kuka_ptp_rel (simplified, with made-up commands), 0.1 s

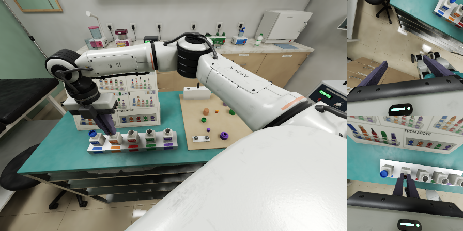R joints 97 9 -95 74 -82 88 -82, 504 -6 108, 1 0 -100, -54 -84 -1, 12. L joints 122 71 -90 121 115 -110 55, 330 310 250, 0 0 -100, 0 -100 0, 128. Torso joints 372. Base. Head -36 46. Camera 135 -47 482, 56 -41 -72, -59 -81 0

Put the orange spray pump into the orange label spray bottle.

R: GRIP(24.5)
